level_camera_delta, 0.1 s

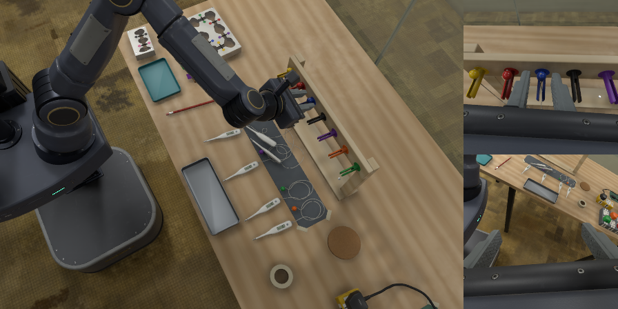R -501 613 29, 69 57 44, 70 -38 -60, 110. L 180 787 464, 70 58 42, 44 10 -89, 28. Camera 1025, 0 93 38, 100 0 0

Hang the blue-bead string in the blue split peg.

R500500500500500500500 L485487491
